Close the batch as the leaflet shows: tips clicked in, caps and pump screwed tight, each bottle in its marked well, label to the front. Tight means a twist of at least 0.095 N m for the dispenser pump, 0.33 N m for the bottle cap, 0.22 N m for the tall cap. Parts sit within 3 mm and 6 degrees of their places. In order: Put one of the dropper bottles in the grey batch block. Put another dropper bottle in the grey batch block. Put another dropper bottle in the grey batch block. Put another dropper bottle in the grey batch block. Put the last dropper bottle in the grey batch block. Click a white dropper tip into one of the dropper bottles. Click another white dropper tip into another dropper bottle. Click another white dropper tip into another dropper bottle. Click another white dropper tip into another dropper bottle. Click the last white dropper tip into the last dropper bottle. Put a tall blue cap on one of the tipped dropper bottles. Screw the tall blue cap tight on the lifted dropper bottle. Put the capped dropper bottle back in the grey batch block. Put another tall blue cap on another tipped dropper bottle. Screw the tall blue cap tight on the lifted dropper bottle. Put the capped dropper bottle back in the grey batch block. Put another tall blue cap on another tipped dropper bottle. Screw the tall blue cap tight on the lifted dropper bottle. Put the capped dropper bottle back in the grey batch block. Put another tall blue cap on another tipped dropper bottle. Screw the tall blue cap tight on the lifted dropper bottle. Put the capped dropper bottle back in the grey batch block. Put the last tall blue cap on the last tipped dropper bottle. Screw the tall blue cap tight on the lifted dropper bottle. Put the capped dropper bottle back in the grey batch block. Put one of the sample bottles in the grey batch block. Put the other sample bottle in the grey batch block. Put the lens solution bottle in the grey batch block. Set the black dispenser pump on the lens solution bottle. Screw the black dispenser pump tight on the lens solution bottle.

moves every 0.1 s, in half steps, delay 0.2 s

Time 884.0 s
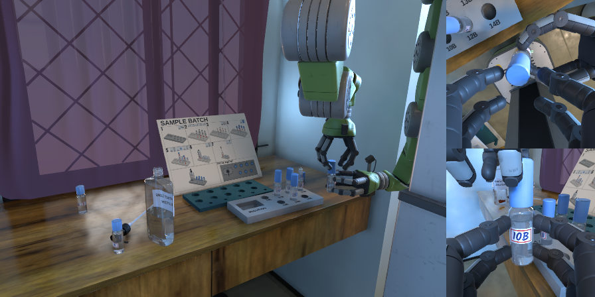C514 R587587486401500485485500599020t519484645i518520647m482520647r482483645e630529449 L585569481500600500600500504034t518525647i518475646m482476646r482524646e549510413

hold
L499500497500496500500
hold
Rt500513495r500520492
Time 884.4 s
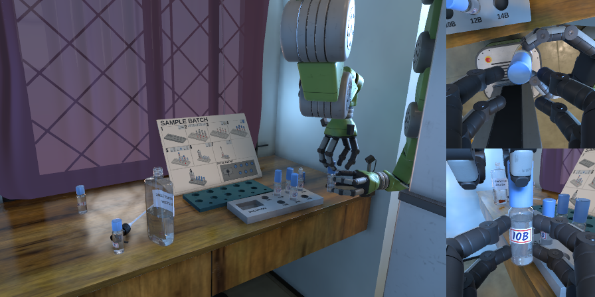C514 R588587486401500485485500599020t519484645i518519647m482519647r482483645e630529449 L587569481500600500595500533034t518525647i518475646m482476646r482525646e550510413

Rt499517493i500474489m500472487r500524489 Lt500497500i500502500m500502500r500498500
Rt499527485i500460477m500459475r500538477 L497498501t500492500i500507500m500508500r500492500
Rt500531481i500455470m500454468r500543471 L495496504502502501500t500488500i500511500m500512500r500488500
Rm500454468 Lt500493500i500511500
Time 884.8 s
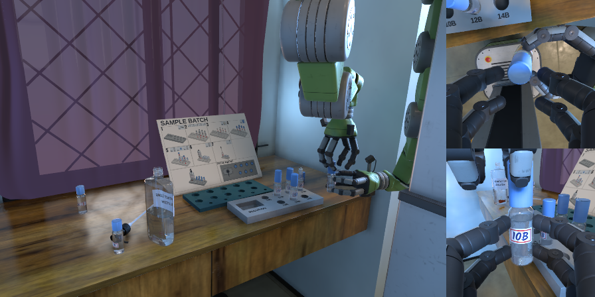C514 R587587486401500485485500599019t519484645i518519646m482519647r482483645e630529449 L587569481500600500594500533033t518524646i518475646m482476646r482524646e550510413

Rt500524487i500464480m500463479r500534481 Lt500498500i500499500m500505500r500495500
Rt500508497i500487495m500486495r500513495 Lt500493497i500510496m500508497r500492497
Rt499499500i500500501m500501500r500500501 Lt500479490i500528486m500524487r500476487
Rt500498500i500501500m500501500r500499500 Lt500469483i500543475m500537475r500463475
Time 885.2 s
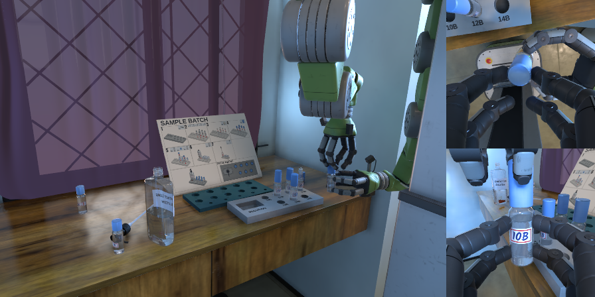C514 R588587486401500485485500599018t519485644i518519646m482519646r482483644e630529449 L586569481500600500595500532020t518517647i518481647m482487647r482514647e550510413

Rt500498500i500501500m500501500r500498500 Lt500468481i500544472m500533476r500467476
Rt500498500i500501499m500501500r500498499 Li500544472m500531478r500469478
Rt500494501i500506500m500506500r500495500 Lt500469482i500543473r500470479
Rt500491501i500508500m500508500r500491501 Lm500530479
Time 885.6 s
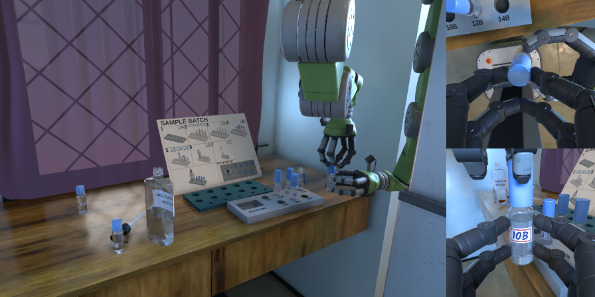C514 R587587486401500485485500599023t518482645i518521647m482521647r482481645e630529449 L586569481500600500595500532017t518514646i518482646m482495642r482505642e550510413

Rr500492501
Rt500495501i500504500m500503500r500495501
Rm500501500
Rr500499501
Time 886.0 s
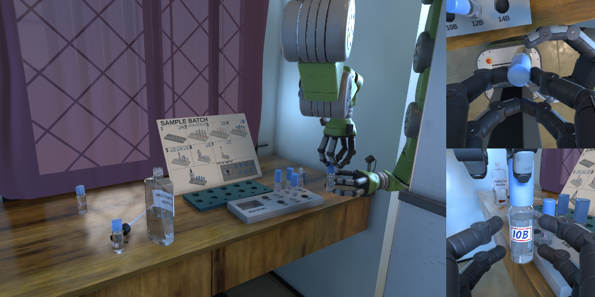C514 R588587486401500485485500599038t518474646i518528647m482528647r482474646e630529449 L586569481500600500595500532016t518514646i518482646m482495642r482505642e550510413

Rt500499500
hold
hold
L480500496
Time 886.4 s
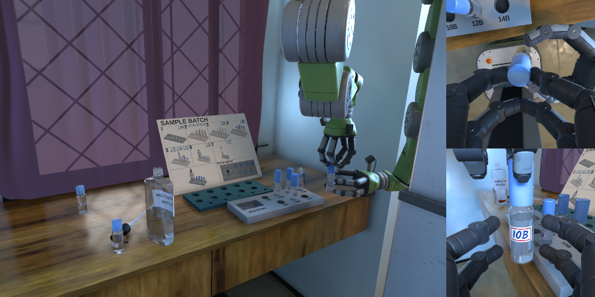C514 R588587486401500485485500599042t518472647i518529647m482529647r482471647e630529449 L586569481500600500595500532016t518514646i518482646m482495642r482505642e550510413

L457498491500502500500
L433496480500512500500
L421492465502524501500
L422482438503536504500
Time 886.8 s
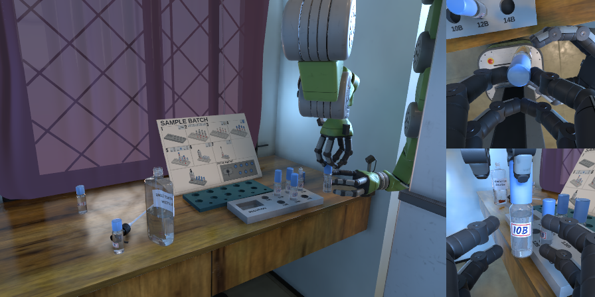C514 R588587486401500485485500599042t518471647i518529647m482529647r482471647e630529449 L582569481500600500595500532016t518514646i518482646m482495642r482505642e548510411

L427472415503546504500
L428464414503548504500
L429460430503548504500e479482416
L431460476502544505500e501490460
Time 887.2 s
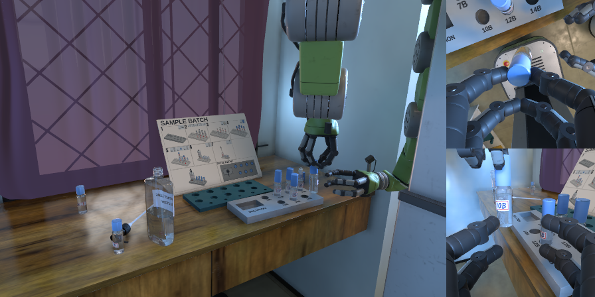C514 R587587486401500485485500599042t518471647i518529647m482529647r482471647e630529449 L566566469500600502600500508016t518514646i518482646m482495642r482505642e541508395

L436462527500542504500
L445468573500544504500
L454480598502548505500
L464512596502548505500
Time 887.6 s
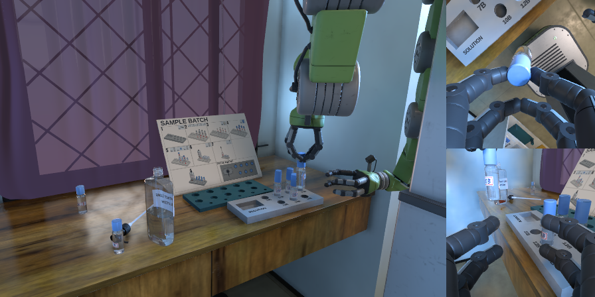C514 R587587486401500485485500599042t518471647i518529647m482529647r482471647e630529449 L552557463499600505597502476016t518514646i518482646m482495642r482505642e540504385

L469546579502546505500
L482580547503546506500
L491596520504544505500
L499586502505532503500
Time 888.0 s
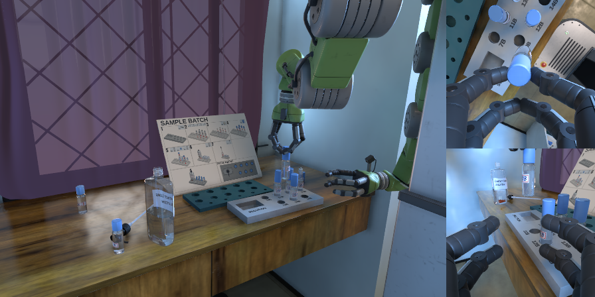C514 R588587486401500485485500599042t518471647i518529647m482529647r482471647e630529449 L544560482498600505584504445016t518514646i518482646m482495642r482505642e543505402

L501558498504518500500
L502530496
hold
L501500498502500501500
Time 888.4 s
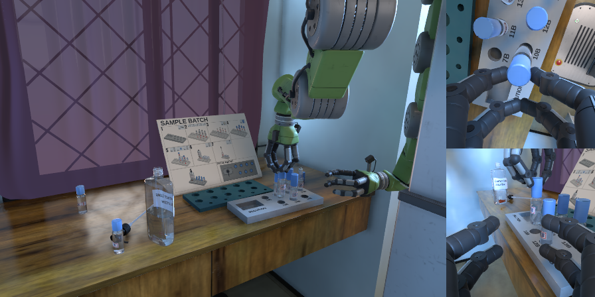C514 R587587486401500485485500599042t518471647i518529647m482529647r482471647e630529449 L542576485497600507568507427016t518514646i518482646m482495642r482505642e543510404

hold
hold
hold
hold
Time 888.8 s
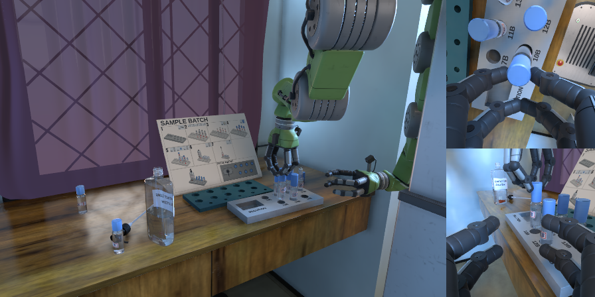C514 R587587486401500485485500599042t518471647i518529647m482529647r482471647e630529449 L543578485497600508568508427016t518514646i518482646m482495642r482505642e543510403

hold
hold
hold
hold
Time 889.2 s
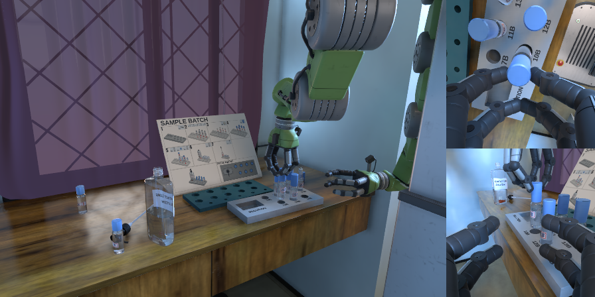C514 R587587486401500485485500599042t518471647i518529647m482529647r482471647e630529449 L543578485497600508568508427016t518514646i518482646m482495642r482505642e543510403

Re494514486 L501512498e500514500
L502526496499500497500
L502532496
L501526498
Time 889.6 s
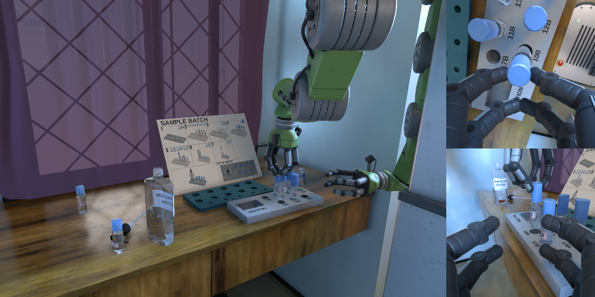C514 R588587486401500485485500599042t518471647i518529647m482529647r482471647e630530448 L543578485497600508568508427016t518514646i518482646m482495642r482505642e543511403

L499520497
hold
hold
hold
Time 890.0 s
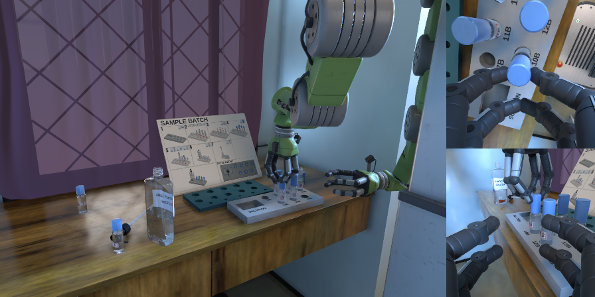C514 R587587486401500485485500599042t518471647i518529647m482529647r482471647e629531447 L543584485498600507568507427016t518514646i518482646m482495642r482505642e543513404

R479480505501500510500t500502500i500498500m500498500r500502500 Lt500474486i500539478m500526483r500474483
R457460516503498520500t500503500i500495499m500495499r500505499 Lt500489495i500518493m500512494r500488494
R441440534507490522500t500509498i500487497m500487497r500513497 Lt500501500i500500501m500500501r500500501
R432432554509480516500t500501500i500499500m500499500r500501500 Lt500501500i500499500m500499500r500501500
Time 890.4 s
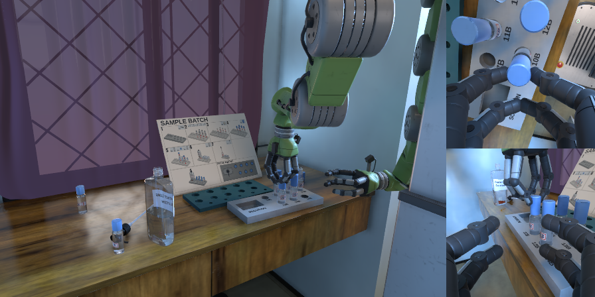C514 R586586487401497485485499599042t518471647i518529647m482529647r482471647e629531447 L543584485498600507568507427016t518514646i518482646m482495642r482505642e543513403

R431434577516468495500m500503501r500497501 Lt500501500i500498500m500499500r500501500
R435446592524460472500 L501498498t500499500i500501500m500501499r500499499
R446462605532460449500 L501486498t500501499i500499499m500499499r500501499
R459476610539466432500 L500470500t500508500i500493500m500489501r500511501
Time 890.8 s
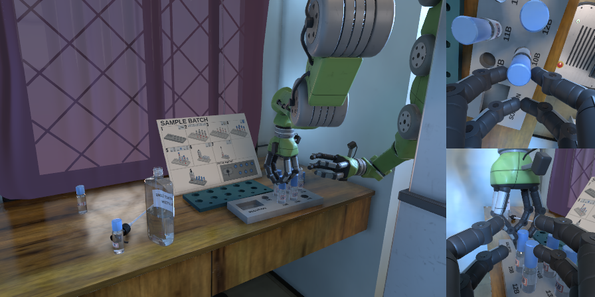C514 R573573496405491471471491595033t518475646i518524646m482524646r482476646e630530455 L543584485498600507568507427021t518517646i518480647m482493643r482507643e543513403

R480490614542482423500i500501500 L500462500t500516500i500485500m500480503r500519503
R497502614542496423500 L496460500500496500500t500513500i500487500m500480503r500520503
R514510614542508427500 L481460515505480496500t500507500i500494500m500485502r500515502
R526516612541514431500 L459458535509462491500i500501500m500492501r500508501
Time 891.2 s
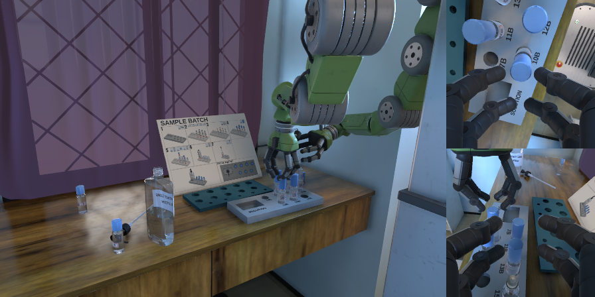C514 R564570519421540453445488582037t518474646i518526647m482527647r482473647e625525474 L543580485498600507568507427035t518524646i518474647m482485644r482515644e543512403

R537530604540516435500 L435448554515442490500r500504501
R543544593539514437500 L416438564518430487500
R550562577536506438500 L406436565523424487500
R554572561531500437500 L403440561526422489500
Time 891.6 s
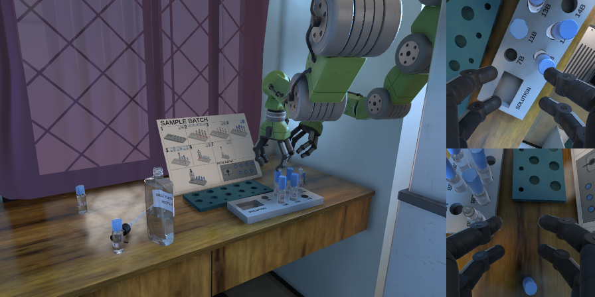C514 R570575543450583475446492583037t518474646i518527647m482527647r482473647e620521484 L535570492501599513584507447047t518531646i518468647m482470646r482530646e542511407

R550570538525492445500 L406450565534420496500
R540558519519488456500 L411466572543420500500
R525534504512490474500 L426506574555426507500
R511512497506496489500 L444544563567436511500
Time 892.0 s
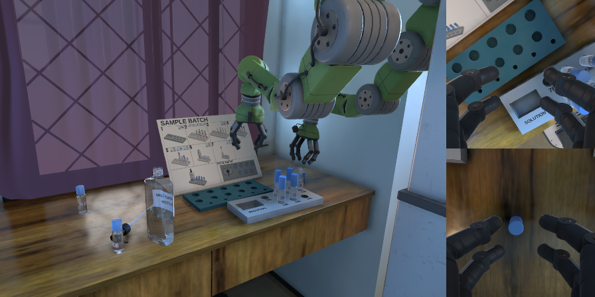C514 R581589557488599495443497582037t518474646i518527647m482527647r482473647e615518488 L515558506496595531600504501046t518531646i518469647m482470646r482531647e539511413

R505502496 L456576526572456514500
L464588483571474516500
L465588434566486517500
L465576400559492518500
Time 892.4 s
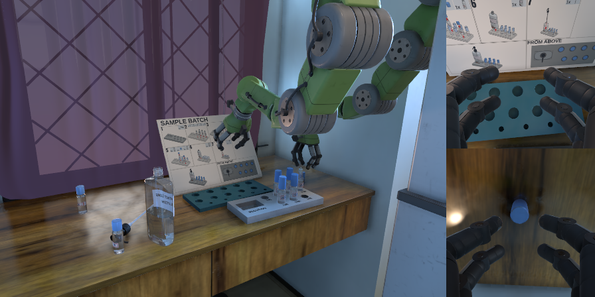C514 R584594559500600500440500580037t518474646i518527647m482527647r482473647e613518488 L500565520470574560589498546046t518531646i518469647m482470646r482531647e541520407

Re498500504 L474558379553498520500e546498414
L485540372548500521500
L507522372546508525500
L530506382547516530500
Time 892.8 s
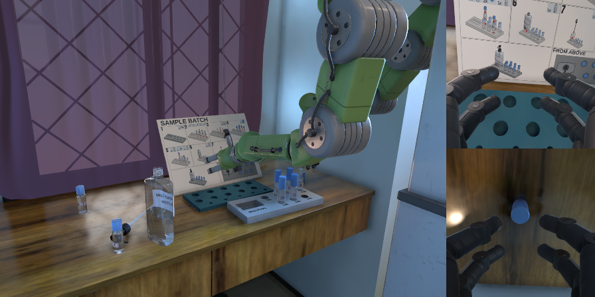C514 R584594558500600500440500580037t518474646i518527647m482527647r482473647e613519488 L492579503458540581586488550046t518531646i518469647m482470646r482531647e549524388

L562494411546532532500
L586486446542548532500
L603494478533568527500
L606506493523586521500
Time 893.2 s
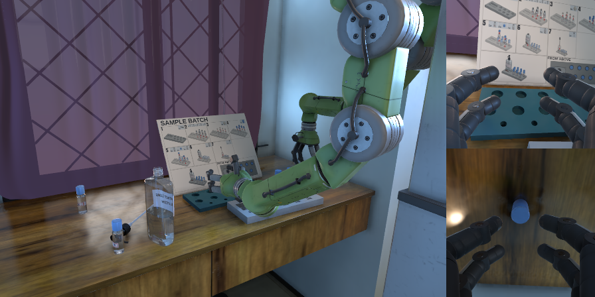C514 R584594558500600500440500580037t518474646i518527647m482527647r482473647e613519488 L497580481464504593593490536046t518531646i518469647m482470646r482531647e560524384

L593524487506598514500
L576538468490602510500
L550540450482590508500
L530534441478574507500
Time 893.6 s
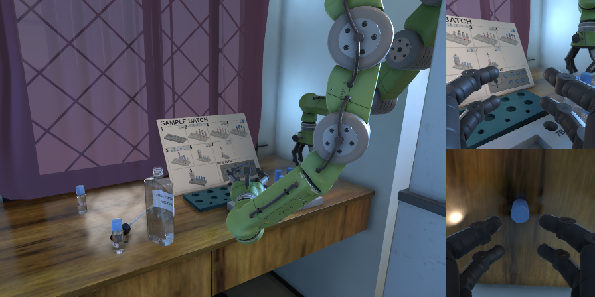C514 R584594558500600500440500580037t518474646i518527647m482527647r482473647e613519488 L519580478518486597598502482046t518531646i518469647m482469646r482531647e551528396

L515520456484548505500
L509508480
hold
hold
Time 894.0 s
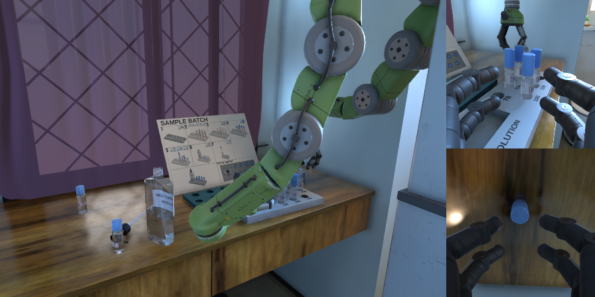C514 R584594558500600500440500580037t518474646i518527647m482527647r482473647e613519488 L526587468563499578578500437046t518531646i518469647m482469646r482531647e534529403

hold
hold
L503500499
hold
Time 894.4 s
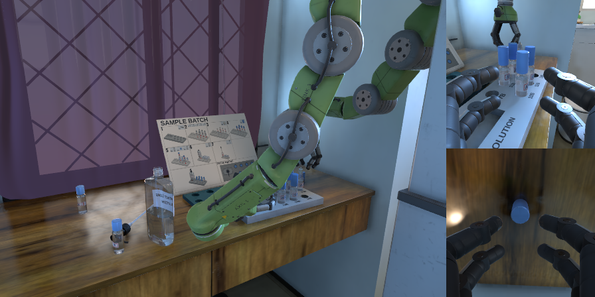C514 R584594558500600500440500580037t518474646i518527647m482527647r482473647e613519488 L527587468565500576576500435046t518531646i518469647m482469646r482531647e533529403

hold
hold
R503518499
R504538500
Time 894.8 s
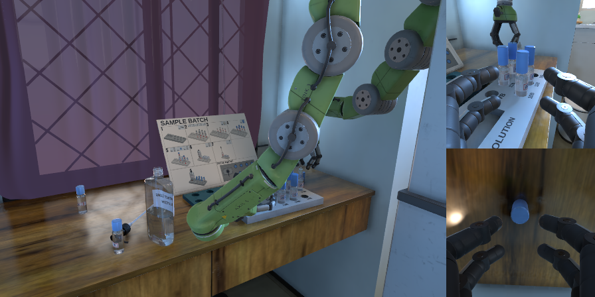C514 R584594558500600500440500580037t518474646i518527647m482527647r482473647e613519488 L527588468565500576576500435046t518531646i518469647m482469646r482531647e533529403

R503544499
R501536498t500502500i500497500m500497500r500504500
R501520498t500508500i500492500m500495500r500506500
Rt500507500i500490500m500495500
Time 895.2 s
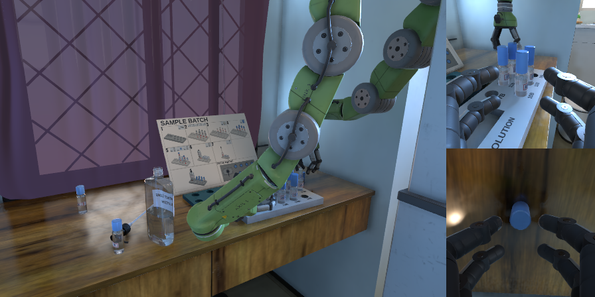C514 R584600558500600500440500580037t518474646i518527647m482527647r482473647e612518489 L527587468565500576576500435046t518531646i518469647m482469646r482531647e533529403

R501498498i500495500m500495500r500506500
Rt500504500i500495500m500495500r500506500
Rt500501500i500499500m500499500r500502500
Rt500512495i500481493m500483493r500517493
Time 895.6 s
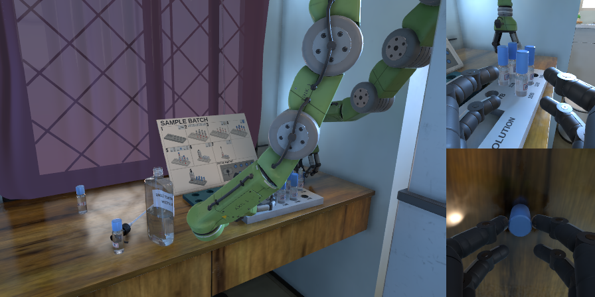C514 R584603558500600500440500580023t518480646i518519647m482522647r482479647e612517490 L527587468565500576576500435046t518531646i518469647m482469646r482531647e533529403

Rt500522489i500467483m500469484r500531483
R501496498t500524488i500465481m500468483r500531482
R501480498500490500500t500522490i500468484m500482491r500518491
R498458495500476500500t500519492i500472486m500486494r500513494
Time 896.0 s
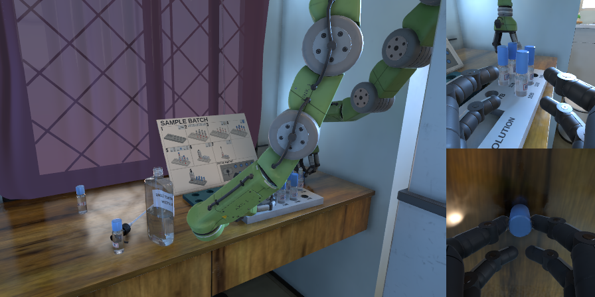C514 R584603558500600500440500580018t518483646i518517646m482507641r482495641e612517490 L527588468565500576576500435046t518531646i518469647m482469646r482531647e533529403

R493436480500448500500t500517493i500474488m500489495r500511495
R483426464500424500500t500515494i500477490m500491496r500509496
R473430445500410500500t500514495i500479491m500493497r500507497
R464442428498406499500t500513496i500481493m500495498r500505498
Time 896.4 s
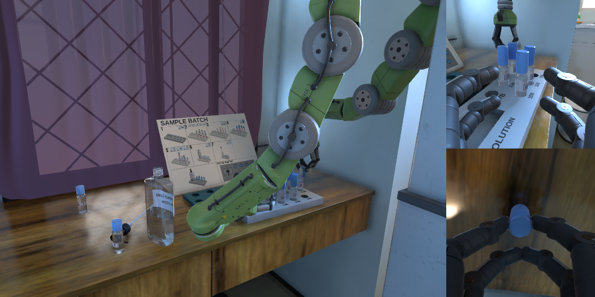C514 R584595557500600500426500567017t518483646i518516646m482506642r482495642e613519486 L527588468565500576576500435046t518531646i518469647m482469646r482531647e533529403

R459454419498404499500t500512496i500483493m500496498r500504498
R458458418498404499500t500510496i500485494m500498499r500502499
R459460419498404499500t500508497i500488496m500501501r500499501
R459460419496404498500t500506498i500491497m500503501r500497501 L503498499
